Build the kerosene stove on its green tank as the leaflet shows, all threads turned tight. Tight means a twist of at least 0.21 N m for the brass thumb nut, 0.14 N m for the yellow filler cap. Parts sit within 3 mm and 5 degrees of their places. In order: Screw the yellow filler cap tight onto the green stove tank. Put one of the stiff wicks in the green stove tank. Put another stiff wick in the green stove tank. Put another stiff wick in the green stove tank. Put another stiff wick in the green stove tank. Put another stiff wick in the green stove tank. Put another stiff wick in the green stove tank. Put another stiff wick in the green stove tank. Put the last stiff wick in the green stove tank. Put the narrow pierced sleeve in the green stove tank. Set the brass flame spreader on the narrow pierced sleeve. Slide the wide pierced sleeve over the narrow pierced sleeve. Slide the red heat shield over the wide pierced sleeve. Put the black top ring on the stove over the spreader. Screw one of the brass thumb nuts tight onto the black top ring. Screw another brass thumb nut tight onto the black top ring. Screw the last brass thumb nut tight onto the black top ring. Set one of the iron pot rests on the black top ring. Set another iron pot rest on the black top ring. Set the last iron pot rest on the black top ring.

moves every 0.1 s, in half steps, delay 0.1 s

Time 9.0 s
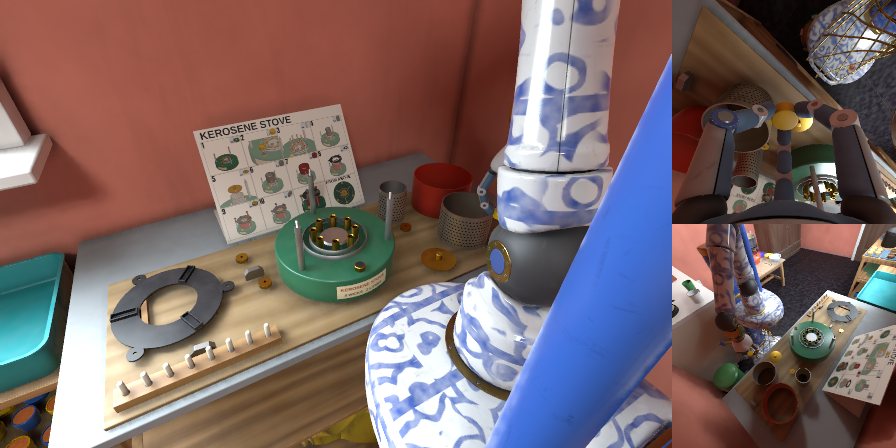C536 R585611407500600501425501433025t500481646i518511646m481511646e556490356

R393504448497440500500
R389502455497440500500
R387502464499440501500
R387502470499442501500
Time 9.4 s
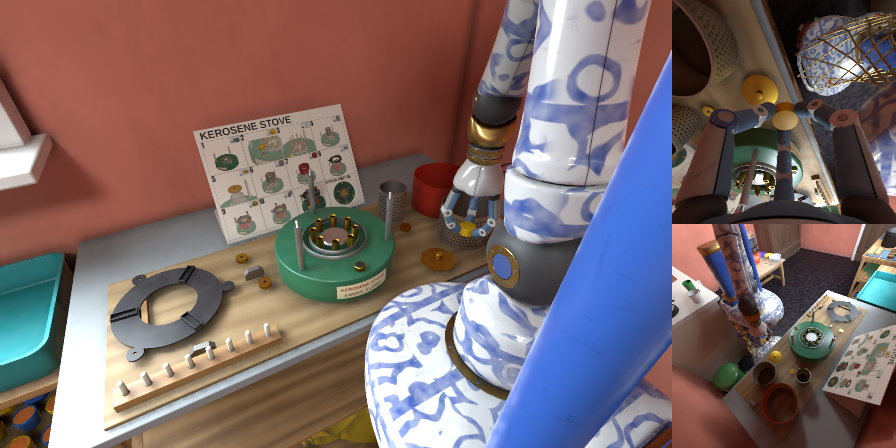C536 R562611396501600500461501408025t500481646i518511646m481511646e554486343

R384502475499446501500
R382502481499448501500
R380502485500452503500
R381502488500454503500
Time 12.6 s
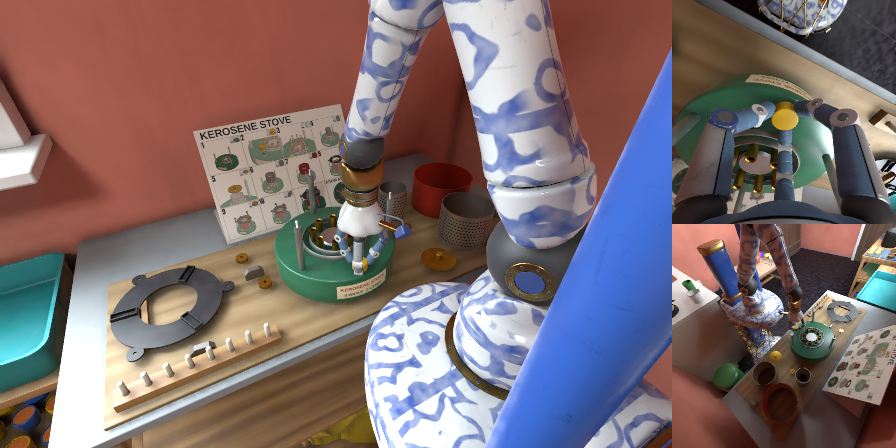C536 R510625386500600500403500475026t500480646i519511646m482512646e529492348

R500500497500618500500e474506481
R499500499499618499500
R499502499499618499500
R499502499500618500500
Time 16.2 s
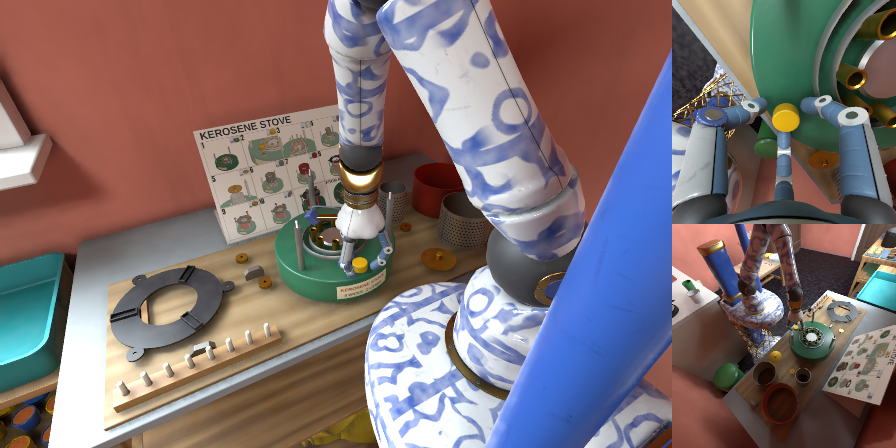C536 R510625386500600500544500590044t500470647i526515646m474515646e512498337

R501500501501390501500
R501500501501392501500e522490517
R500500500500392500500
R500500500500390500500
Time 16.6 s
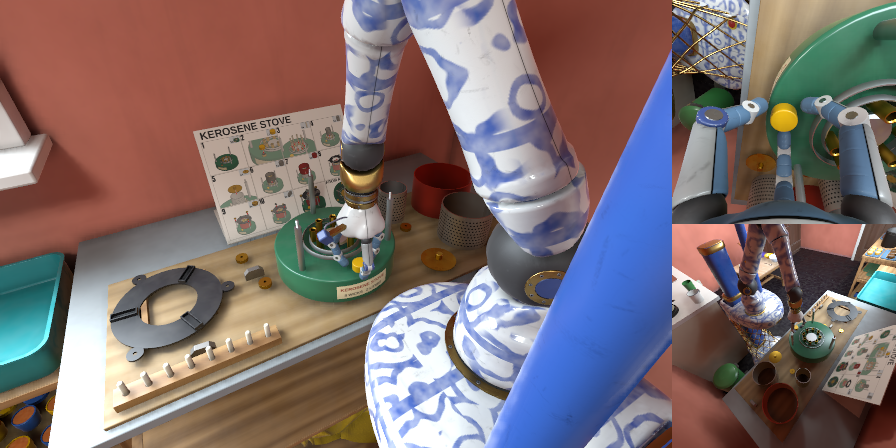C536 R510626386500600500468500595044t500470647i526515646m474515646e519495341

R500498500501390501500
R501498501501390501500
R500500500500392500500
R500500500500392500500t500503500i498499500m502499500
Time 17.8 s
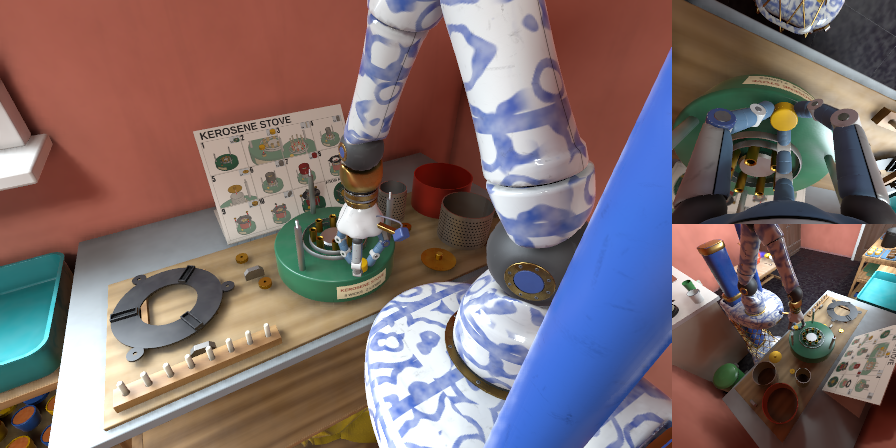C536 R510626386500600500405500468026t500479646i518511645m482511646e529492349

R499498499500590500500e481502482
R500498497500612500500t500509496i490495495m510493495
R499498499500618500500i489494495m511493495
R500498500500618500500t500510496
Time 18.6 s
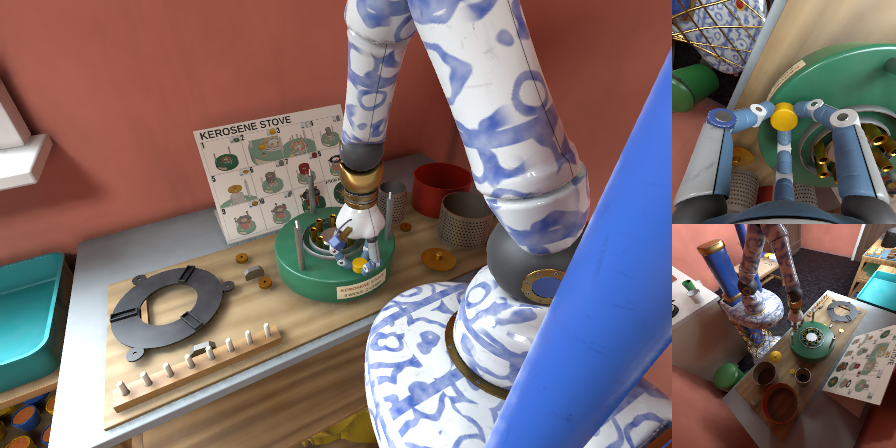C536 R510626386501600500459500591026t500479646i518511645m482511646e520494343

R499500499500618500500e469512474
R499500499500618500500
R499498499499618499500
R500498497497616500500t500508496i489494495m512491494e462518473
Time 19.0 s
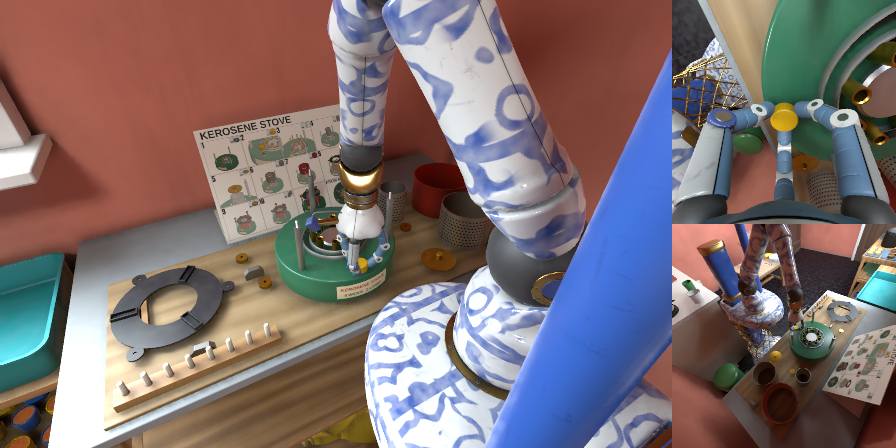C536 R510626387501600501541499591026t500480646i518511645m482512646e514497338

R499500499499616499500
R499500499499618499500
R500498497500610500500
R500498497500572500500
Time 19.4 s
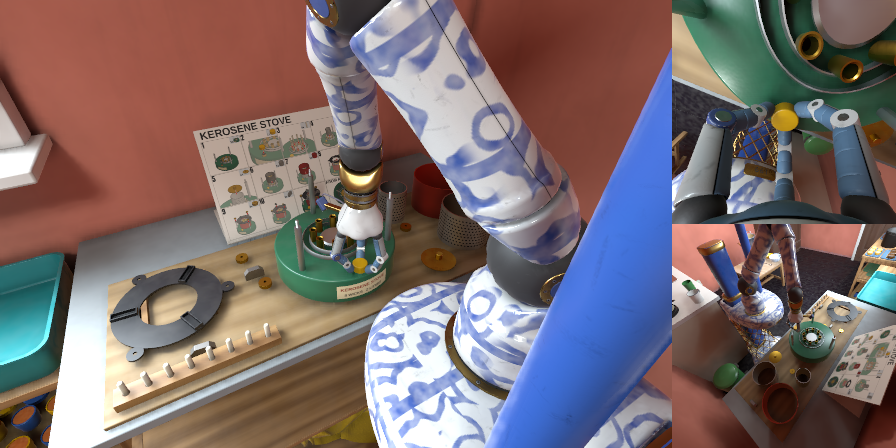C536 R510626387501600500595500530026t500480646i518511646m482512646e506502333

hold
Ri487495494m509490494
R499498499
R499498499500504500500t500510495i483494492m512488492
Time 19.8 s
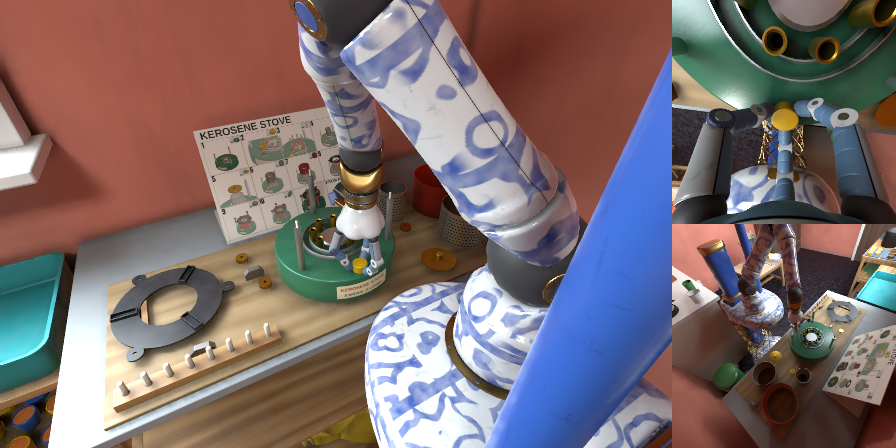C536 R510626387500600500600500509026t500480646i519511646m483512646e503503331

R499498499500526500500t500518491i474488485m521483485
R499498499499550499500t500521489i470485481m525480481e480516487
R499498499497564500500i470486480m525480480
R500498497497562500500
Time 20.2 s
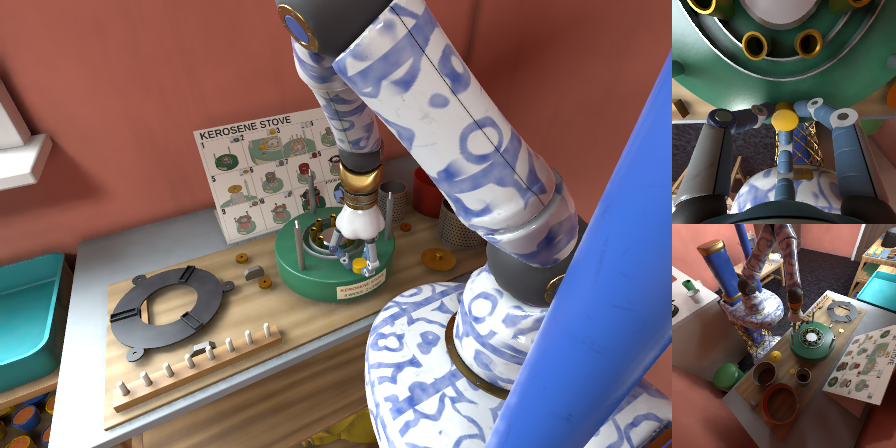C536 R510626387501600500599499485024t500481645i519510645m484512645e501505330

R500498497500540500500i469487480m524479481
R499496499500516500500t500521488i468489480
Ri468490481m522478482
hold
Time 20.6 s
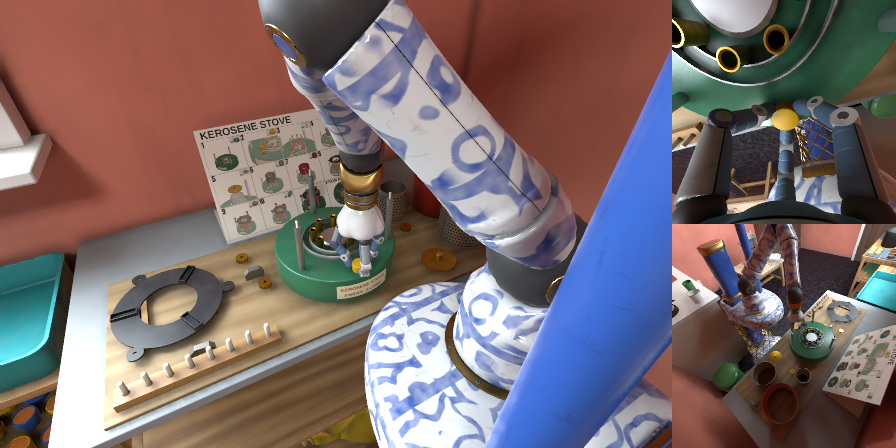C536 R510626387500600500593500462024t500481645i520508645m485513645e499507328

Rt500516492i476490487m519485487
Rt500506498i491497497m506494497
Rt500499500i500500501m499500500
Rt500499500i500501500m499500500
Rt500498499i501501499m498500499
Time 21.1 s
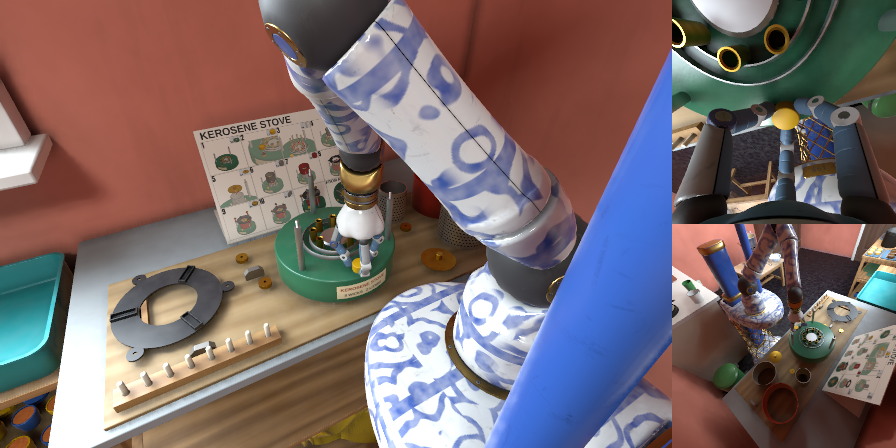C536 R510626386500600500593500462028t500479646i522509647m484515646e499507328

R501498499t500498499i501501499m498500499
Rt500494500i503503499m494502500
Rt500493501i504505500m492501501
hold
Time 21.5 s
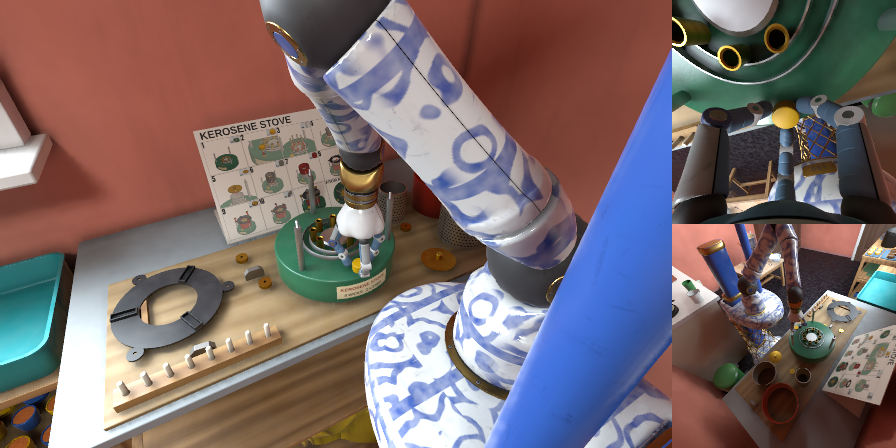C536 R510625386500600500593500462035t500475645i525511646m481515645e499507328

Ri501503501
Rt500498501m498500501
R500498500
R500484500m499499500e501498487
R499468499500494500500t500503500i498499500m502498500
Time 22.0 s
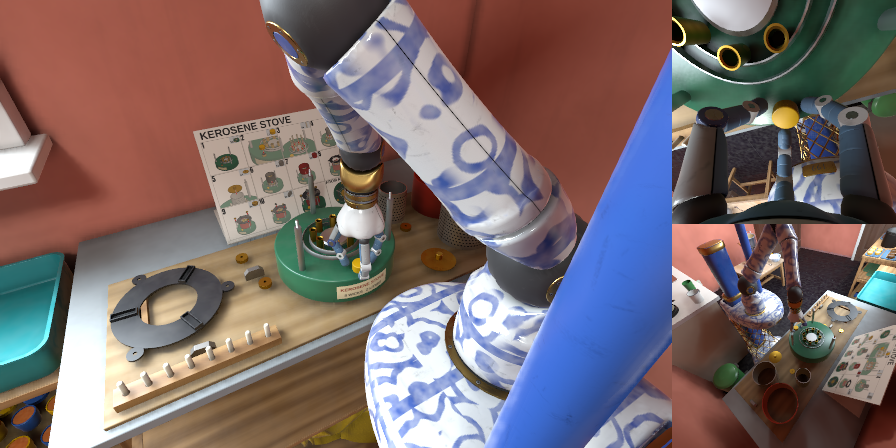C536 R510625386500600500593500462044t500470647i527515646m475516647e499507328

R489454485500474500500t500509500i493496500m507495500
R476452467500450500500t500507500i494497500m505497500
R461470448500428500500t500507498i491495497m509495497
R451496438500416500500t500502500i499499500m501499500
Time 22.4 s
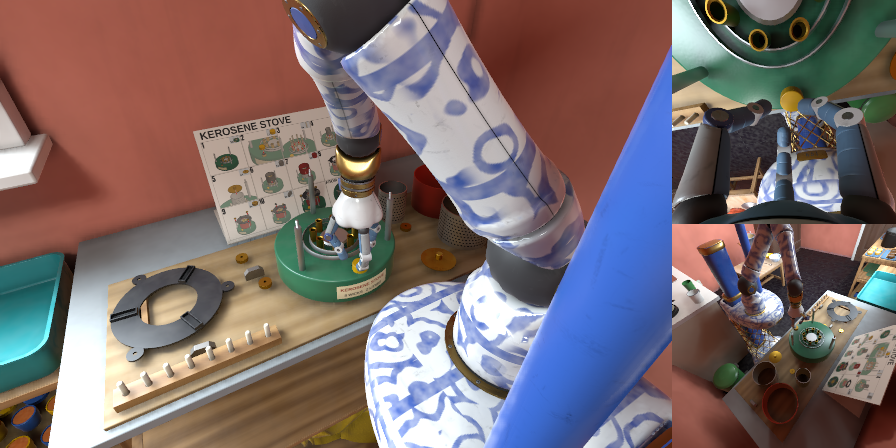C536 R507617383500600500598500479033t500477647i522513647m479512647e505502321

R446508440500410500500t500504500i496498500m503498500
R447510443500408500500
R445510450499408501500
R446510456499410501500t500508496i490494495m510494495e511496497
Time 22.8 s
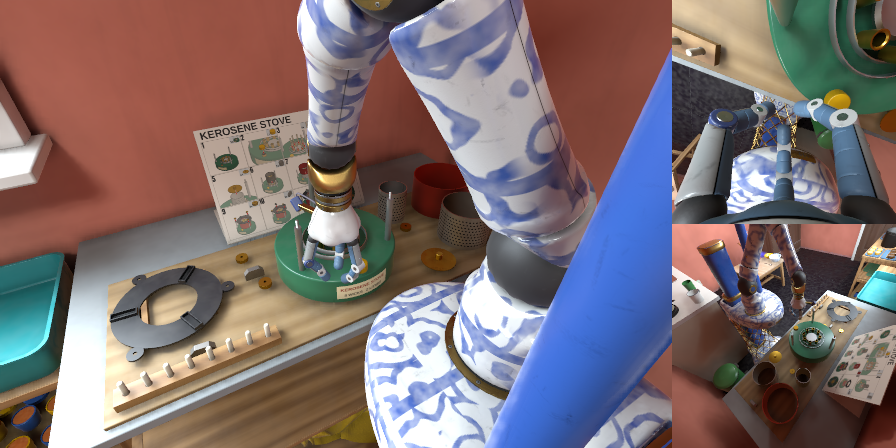C536 R497617371501600500591499541024t500481647i518510646m482510646e512497315

R443508461500410503500t500500501i499499500m501499500e503500497
R438508465500408503500t500505498i494497497m506497497
R432510470499408501500t500508496i490495495m509495495
R428512475499410501500t500497501i503502502m497502502
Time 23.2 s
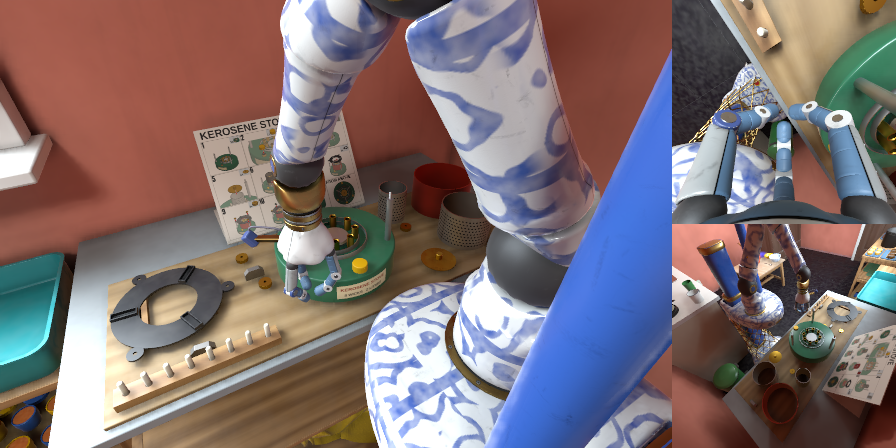C536 R484619362501600501546499589015t500484646i513507645m487508645e513497314

R424518476500412503500
R425528478500416503500
R446540485499436501500t500497501
R473544494499458501500
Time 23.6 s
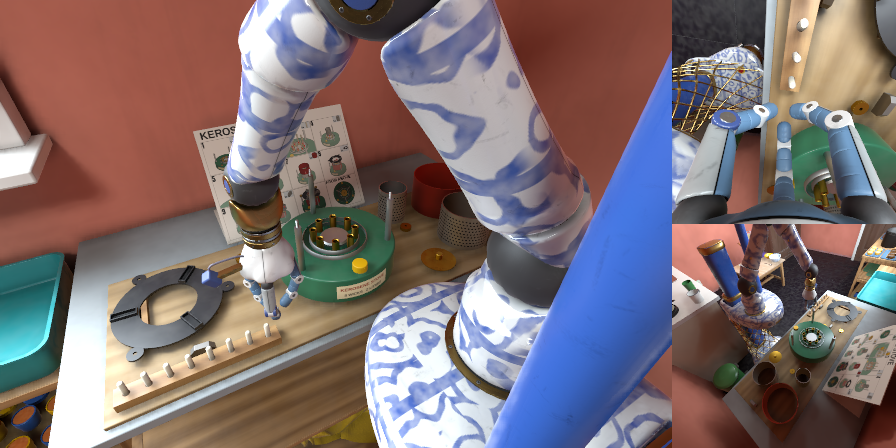C536 R469624357501600501484499599018t500482647i515509646m485509646e507501316

R493528499500480503500
R499510499500492503500
R501500499
hold
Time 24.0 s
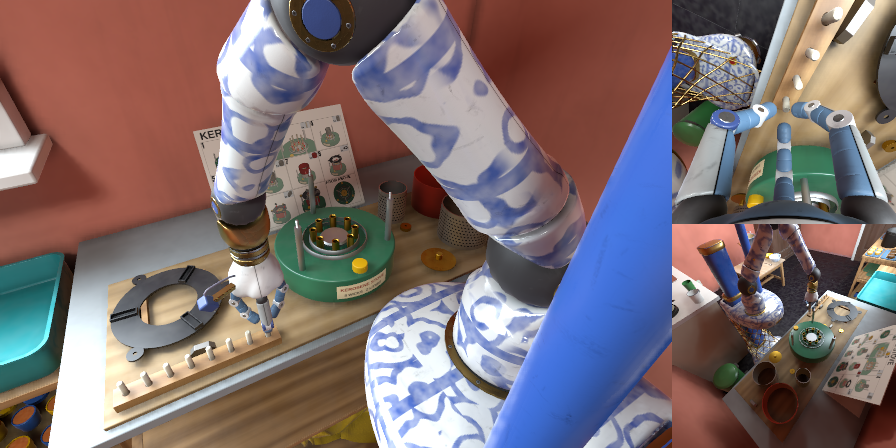C536 R465630356500600500465500594021t500481647i516509646m484509646e502504319

hold
hold
R497510503
R495522506t500503500i498499500m502499500
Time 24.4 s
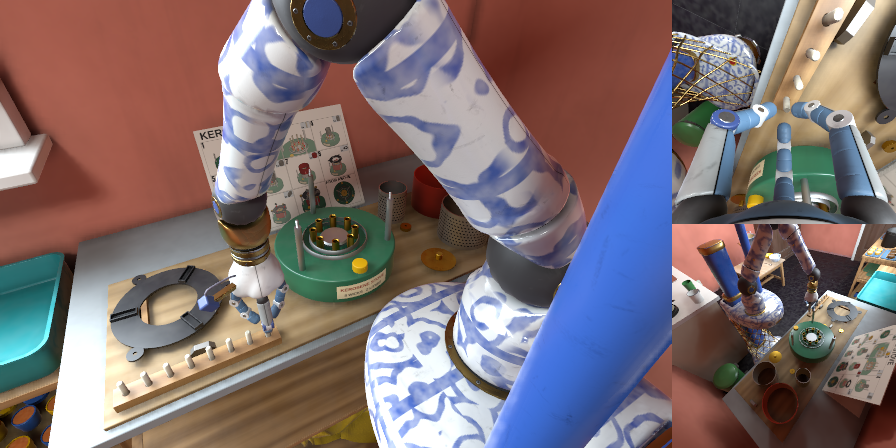C536 R465630356500600500465500594021t500481647i516509646m484509646e502504319

R495528506t500505500i496497500m504498500
R499526501
R501516501t500505500i496497500m504497500
Rt500505500i496498500m504497500
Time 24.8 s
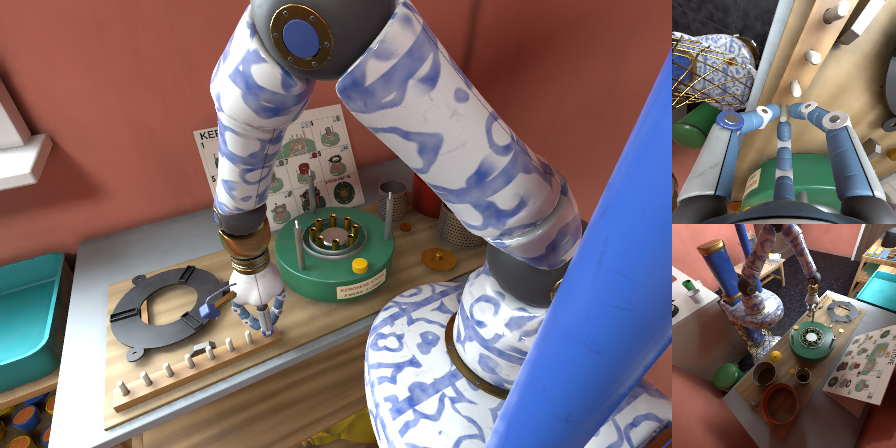C536 R465636357500600500465500594013t500486647i513507647m487508647e499507321

Rt500505500i496498500m504497500
Rt500503500i495498500m505497500
Rt500501499i498499499m502499499
Rt500505497i493496496m507496496
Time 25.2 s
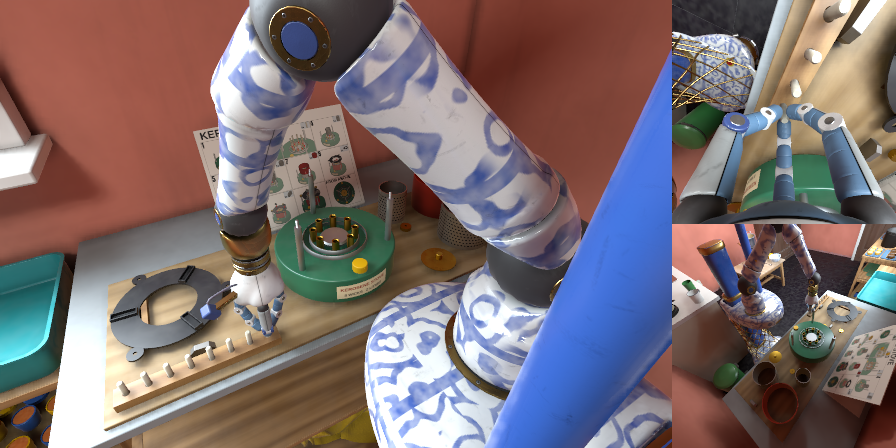C536 R465636357500600500465500594007t500489647i510506648m490506648e498507321

R500498500t500510495i489493493m512493492
R500480500t500512494i486492491m514492491
R500458500m514492491e522482482
R503434500500502500500
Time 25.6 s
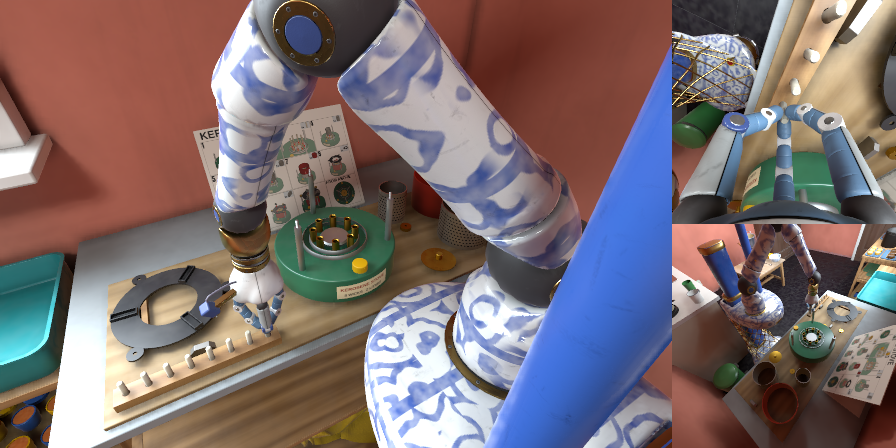C536 R464633357500600500465500594005t500490646i509505646m491506647e499506321

R506416503500504500500i487493492
R510402509501508499500
R516396518500510497500
R530400530499512499500
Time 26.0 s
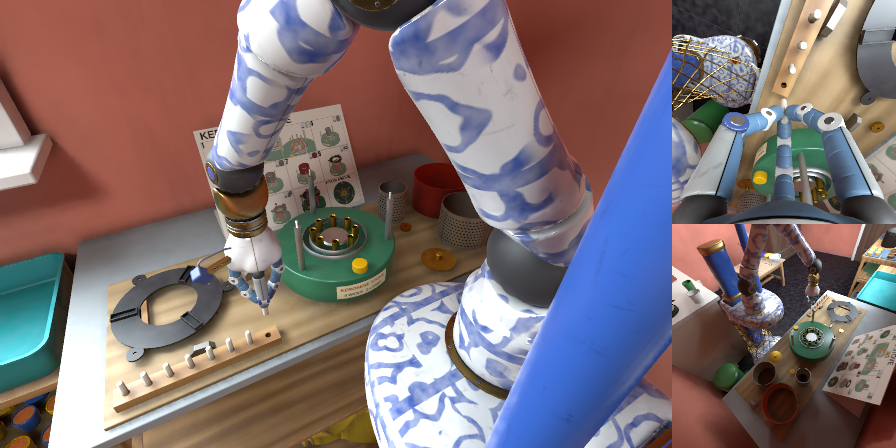C536 R466615358500600501468499595004t500490646i509505646m491506647e510499317

R543410545500512500500
R559436560501512499500e556474519
R568460571500514497500e539482522
R573480580500514497500e524490527
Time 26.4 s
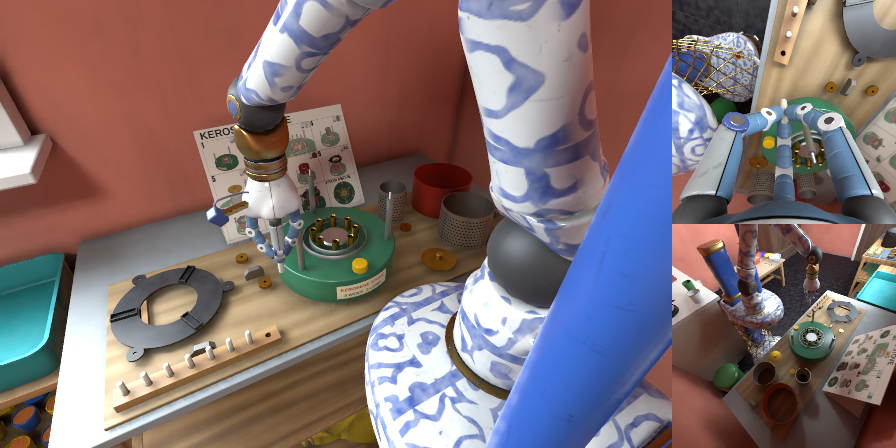C536 R475599368499600500476499597004t500490646i509505646m491506647e524491320

R572490587501514499500e510496531
R568496592501514499500e494502530
R561496594500514500500e480508533
R554496598500514500500
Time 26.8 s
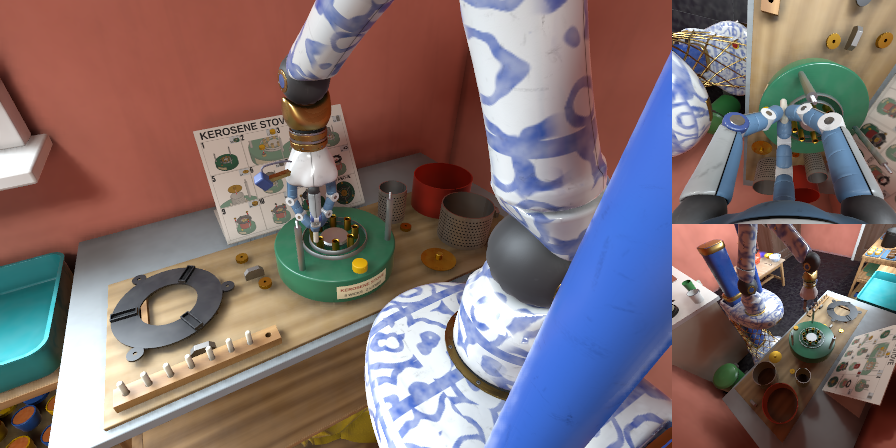C536 R490597386500600500486500599004t500490646i509505646m491506647e527490327

R548496601501514499500
R541498606501512499500
R537502605503512500500
R531522596503510500500
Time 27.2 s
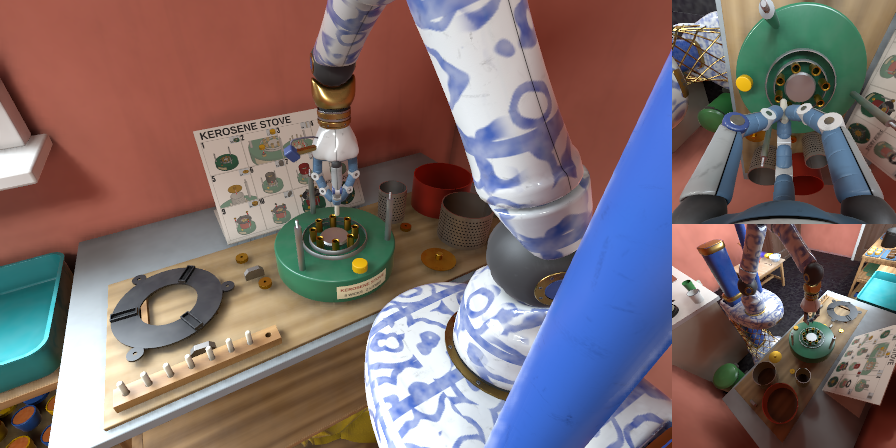C536 R499596407500600499496501600004t500490646i509505646m491506647e519494336

R526544581503508500500
R515556552500506500500m513491491
R508552524501504501500
R503532506
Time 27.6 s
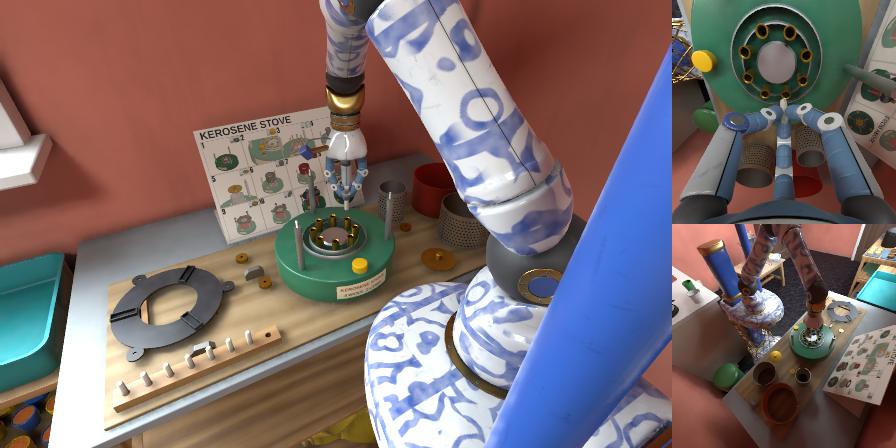C536 R504604421500600499501501600004t500490646i509505646m491506646e512502350

hold
hold
hold
hold
R500508500
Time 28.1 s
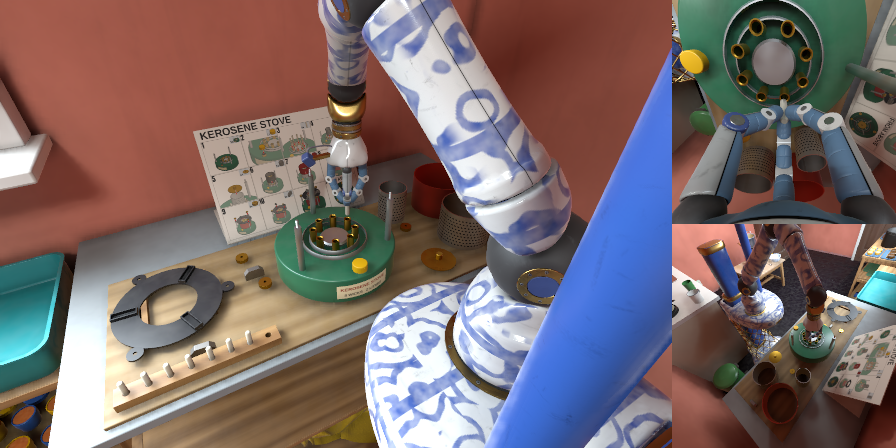C536 R504608422500600500502500600004t500490646i509505646m490505646e511503352

R500516503
R500520503
R501518501
R500522500
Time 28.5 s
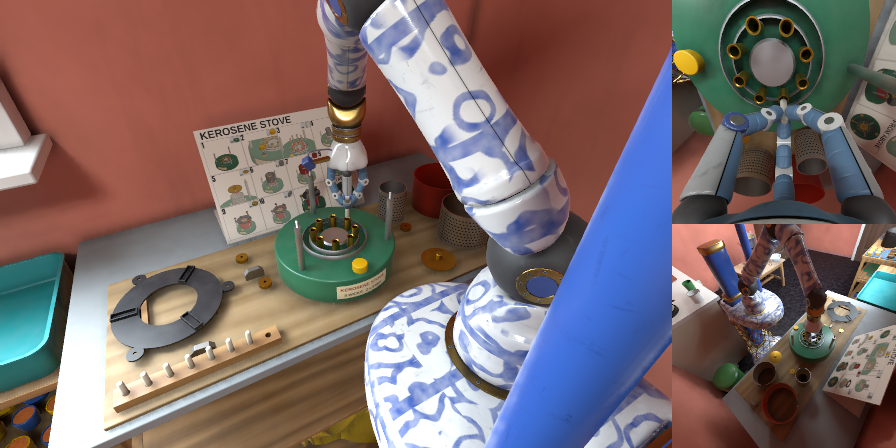C536 R504611422500600500502500600004t500490646i509505646m490505646e510504353

R499526499
R499532499
R500532497
R500522497e487512505
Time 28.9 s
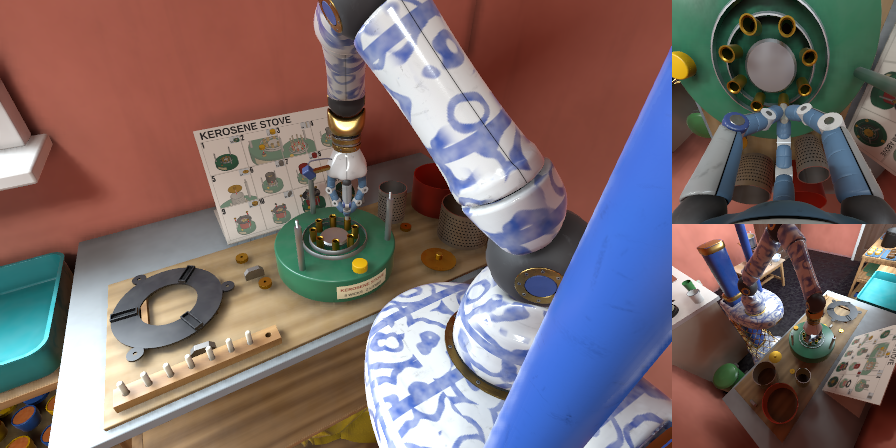C536 R504616422500600500502500600004t500490646i509505646m490505646e508506355

hold
hold
hold
Rt500508496i491495495m510493495
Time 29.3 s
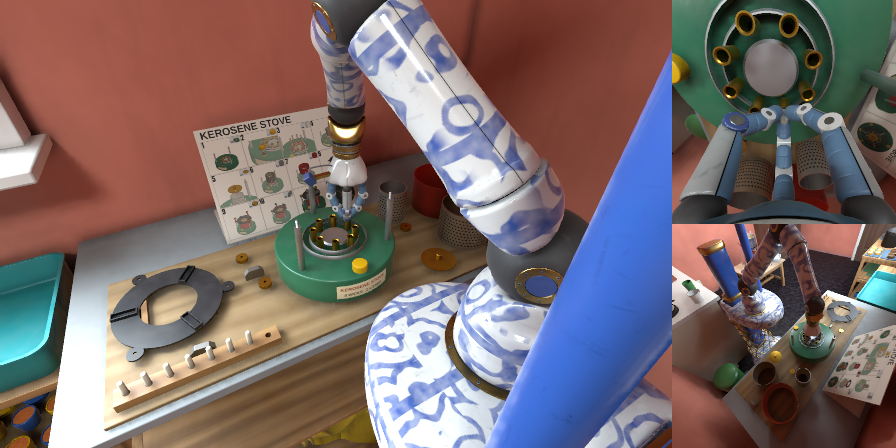C536 R504619422500600500502500600004t500490646i509505646m490505646e507507356

R500500500t500503498i497498498m503498498
Rt500499500i501500500m499500500
Rt500499500i501501500m499501500
Rt500498500i501501500m499501500
Rt500498500i502501500m498501500
Rt500494500i505503500m495503500
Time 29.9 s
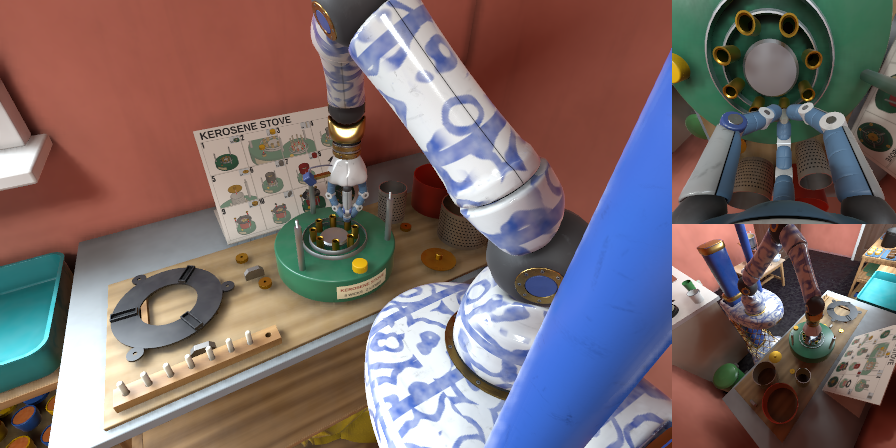C536 R504619422500600500502500600009t500488647i511506646m489507647e507507356

Rt500494500i505503500m495503500
Rm497502500
hold
hold
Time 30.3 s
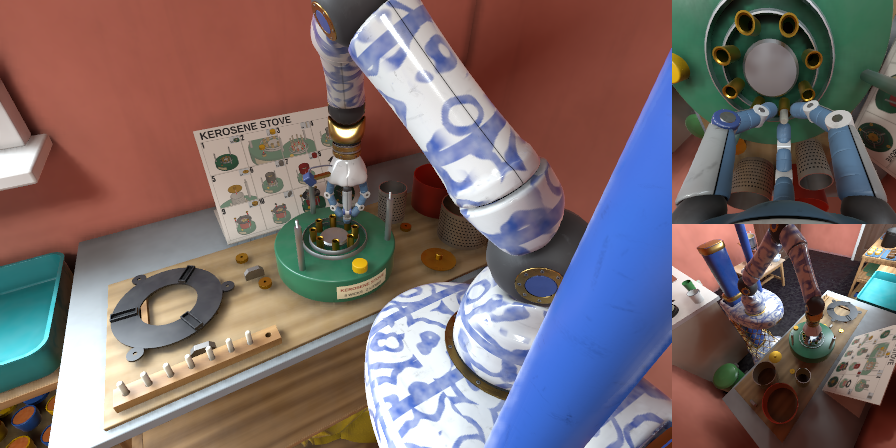C536 R504619422500600500502500600020t500482647i516509646m484509647e507507356

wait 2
R500482500
R499462499500496500500
R495436493500488500500
R488418484500478500500
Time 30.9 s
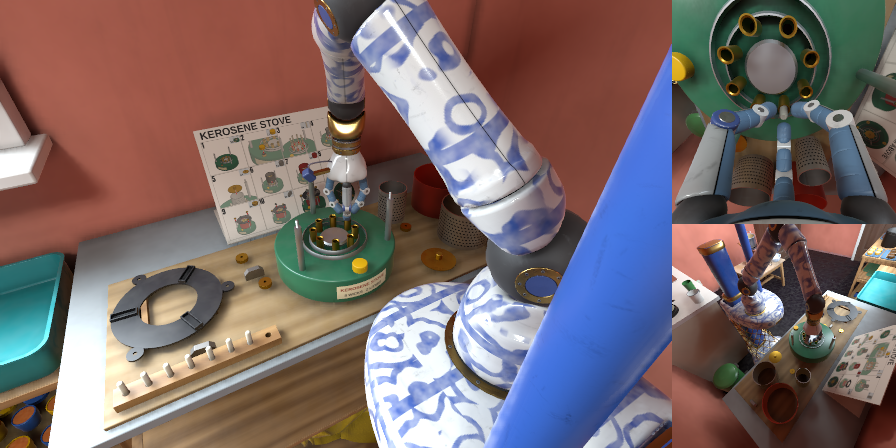C536 R504615422500600500501500600020t500482647i516509646m484509647e508506354

R476416461499468499500
R462426441499462499500
R449450426500456500500
R441470416500452500500e530472443
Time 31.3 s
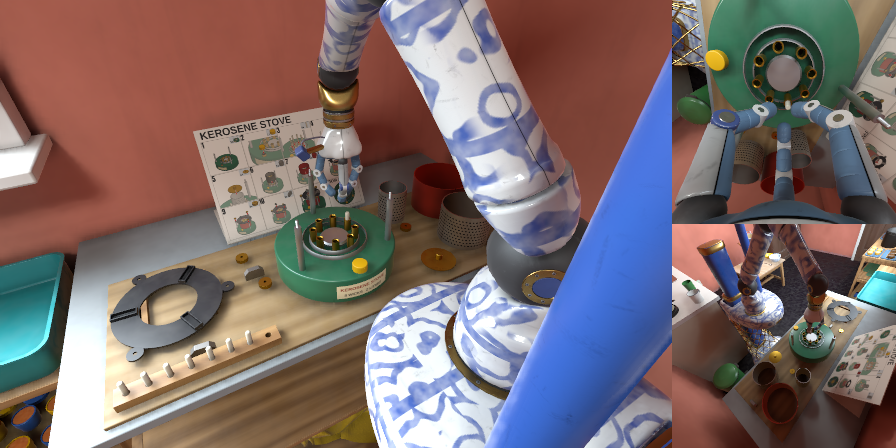C536 R499599414500600500480500598020t500482647i516509646m484509647e516497344

R438482411499448499500e525480449
R437486409499446499500e525482458
R438490411500444500500
R437492409499442501500
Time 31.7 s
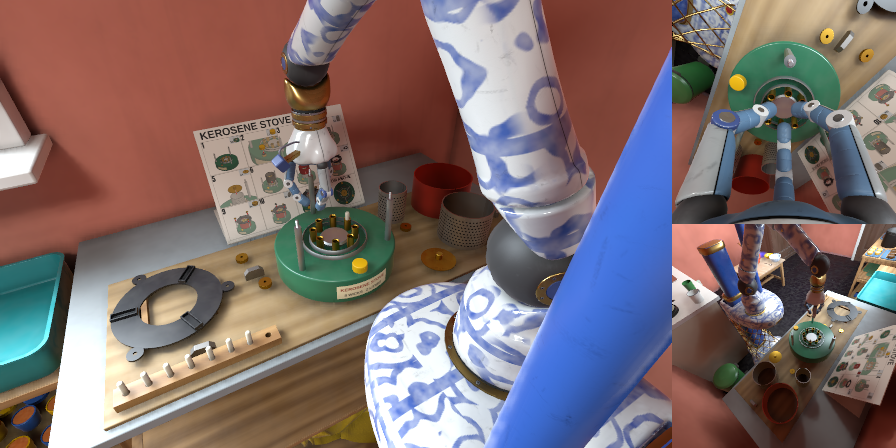C536 R486594396500600501446499584020t500482647i516509646m484509647e522492334

R437494409499442501500
R438500411500442500500
R440512412500442500500
R438526414497442500500
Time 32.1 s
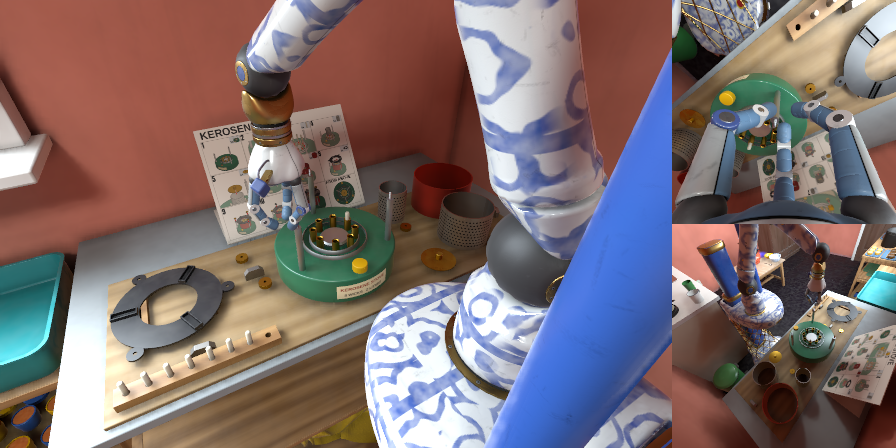C536 R475593380500600501419499559020t500482647i516509646m484509647e526490328

R443544420497444500500
R450562430500448500500
R461580442500452500500e445528483
R470592456499454501500e440534488
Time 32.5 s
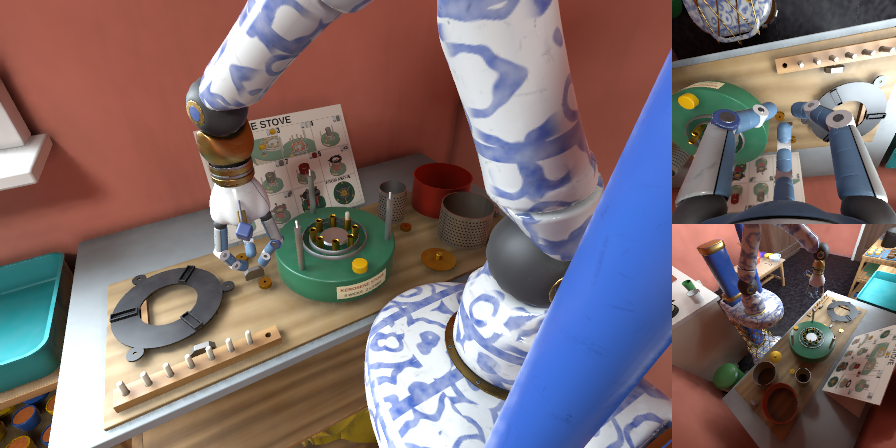C536 R461602361501600501402500517020t500482647i516509646m484509647e519493325

R479600470499458501500
R486600482500464503500
R494584492500474503500
R499562499499484501500
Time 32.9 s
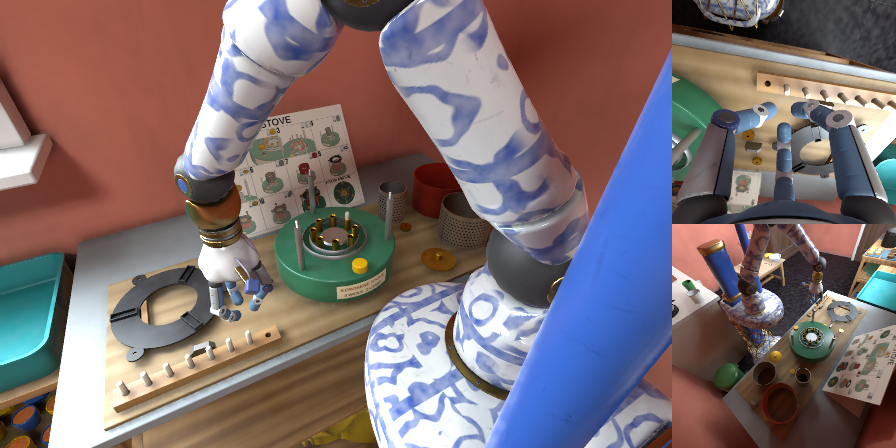C536 R457622353501600501401501487020t500482647i516509646m484509647e506501324

R501532501
R501512501500498500500
hold
hold
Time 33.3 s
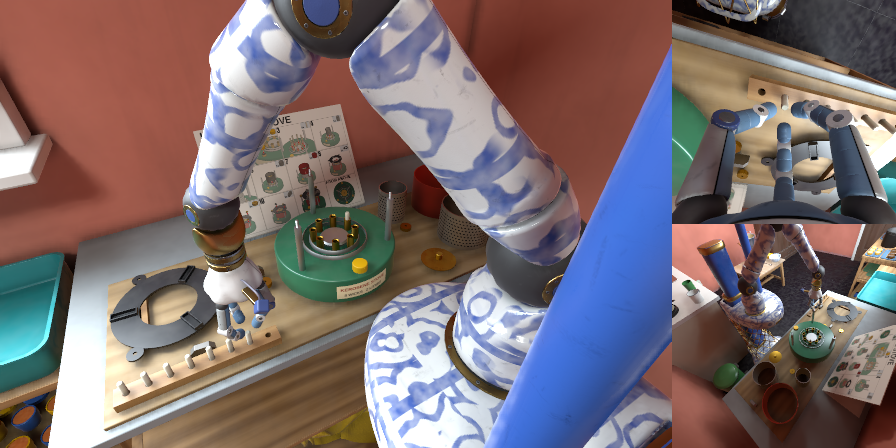C536 R457630353500600500402500480020t500482647i516509646m484509647e502504326

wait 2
R503510497
R503520494t500503500i498499500m502499500
R501526496t500505500i496498500m504498500
R501524499t500505500
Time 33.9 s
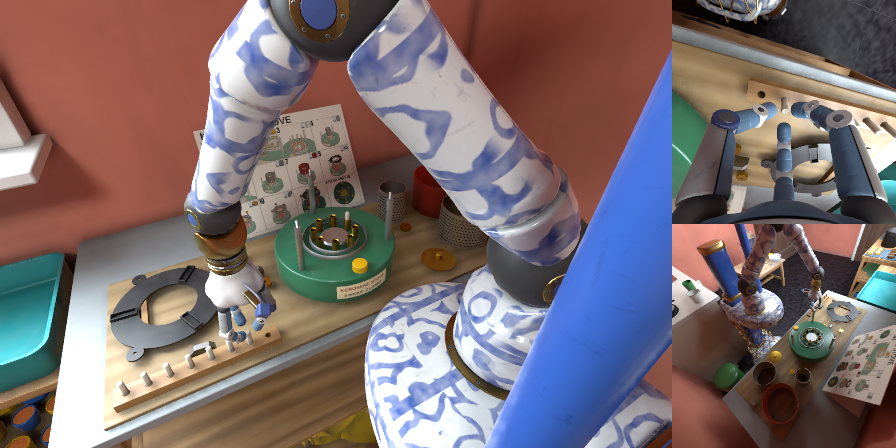C536 R457632353500600500402500480020t500482647i516509646m485509647e501505326

R501516499t500505500i496498500m504497500
Rt500505500i496498500m504497500
Rt500505500i496498500m504497500
Rt500505500i496497500m505497500
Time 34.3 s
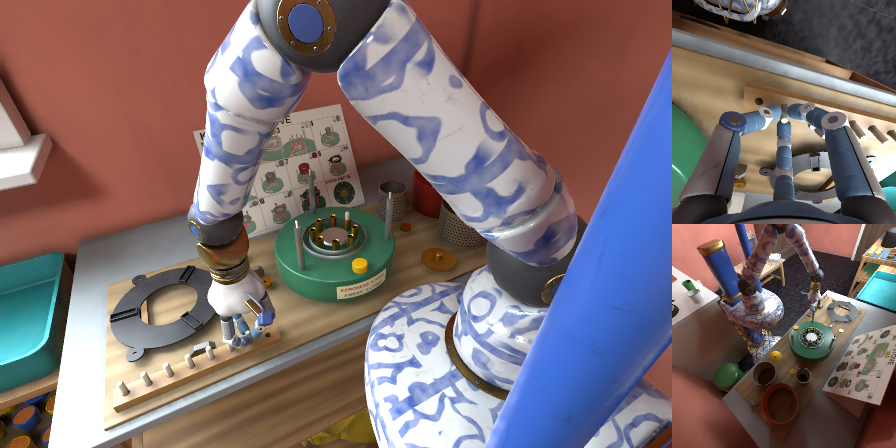C536 R457636352500600500402501479009t500488647i511507647m489506647e499507327

Rt500502499i497498498m504498498
Rt500506496i491495494m509495494
R500498500t500510493i486492490m514492490
R500480500t500511494
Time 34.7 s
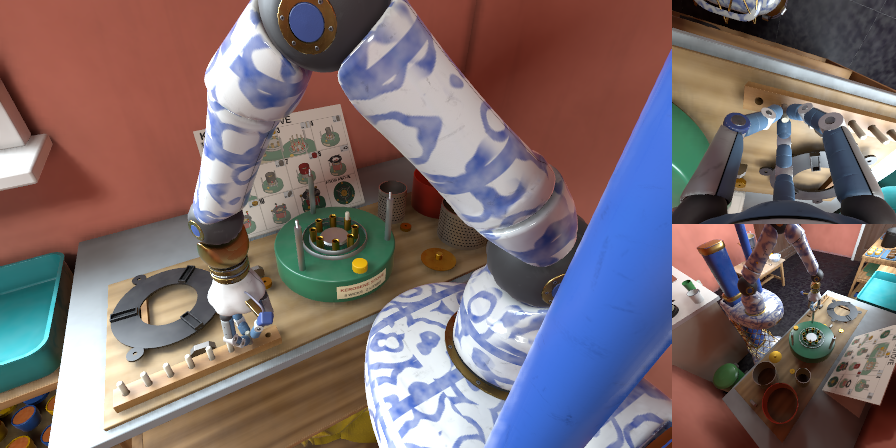C536 R457636352500600500402500480006t500490647i510506647m490505647e499507327

R500460500i487493492m513493492
R500436503500506500500t500510495
R502420510500514500500
R504408525500522500500e548464489
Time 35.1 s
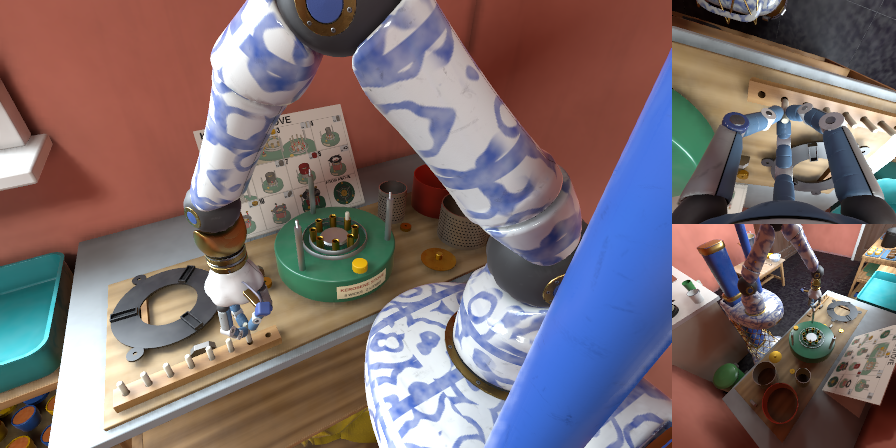C536 R457628352500600501402500481004t500490646i510505646m491505646e503503326

R505408542500526500500e544470497
R506422565500530500500e529482510
R508440586500534500500
R509464600501538499500
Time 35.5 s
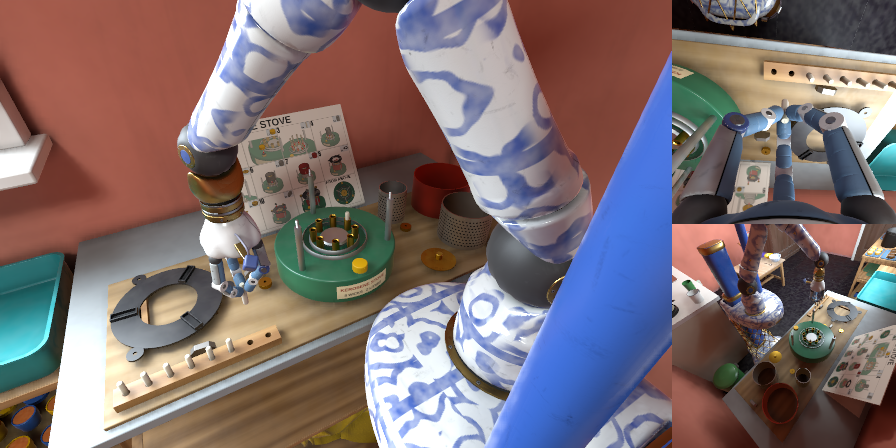C536 R458610361499600501400499499004t500490646i509505646m491505646e512497325

R512484606501538499500
R519496607500540500500
R527496606500542500500
R540498602500540500500
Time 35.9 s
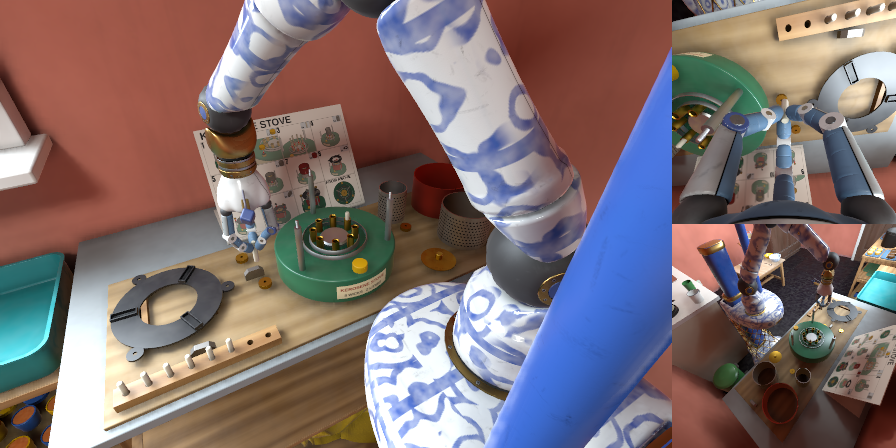C536 R460605382500600500404500526004t500490646i509505646m491505646e510499333

R550500597500540500500
R562498589501540501500e496510534
R570498583503538500500
R578498574501536499500
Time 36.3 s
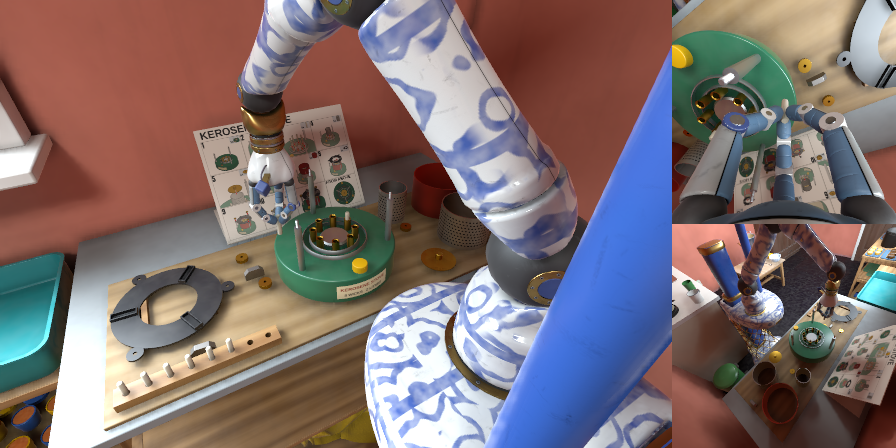C536 R470605403500600500415500553004t500490646i509505646m491505646e508502342

R584498571500534500500
R584498569500530500500
R578500563501526499500
R560514547501520499500
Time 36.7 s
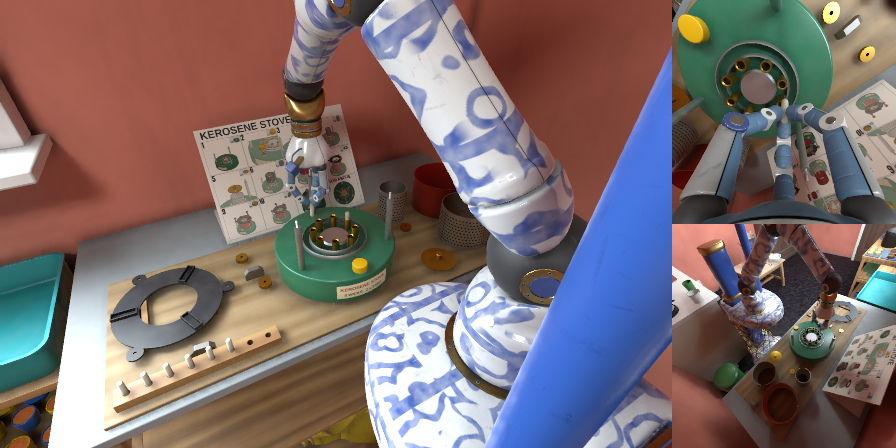C536 R487604418500600500431500572004t500490646i509505646m491505646e510502350

R537524528501512499500
R516520512
R504508504500502500500
hold
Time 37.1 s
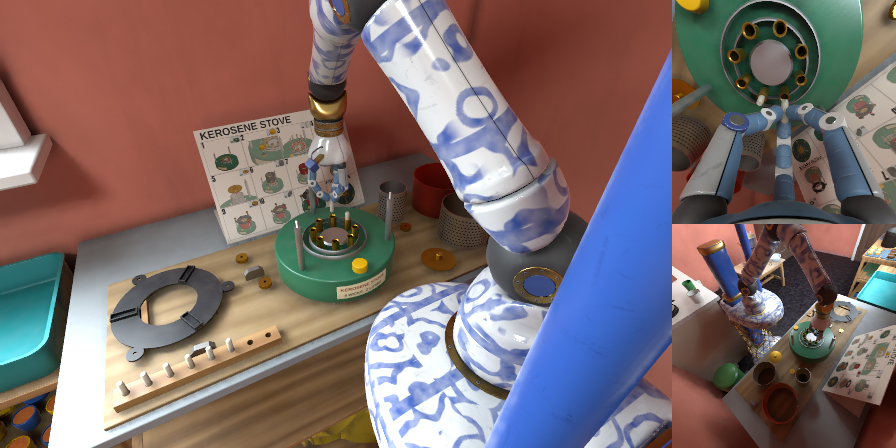C536 R496608425501600500438500579004t500490646i509505646m491505646e510504355

hold
hold
hold
R501508499
R501514499
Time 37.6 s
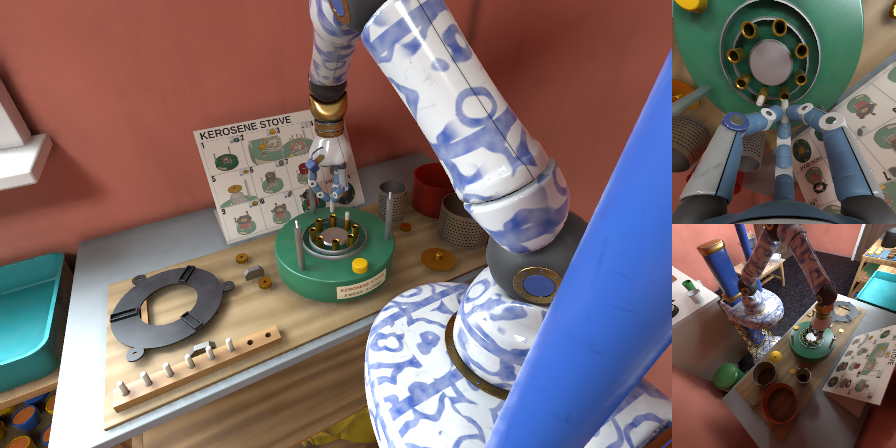C536 R496608425501600500439500579004t500490646i509505646m491505646e511504355

R500518500e490508502
R500520500e489510503
R499522499i488492493
R500526500
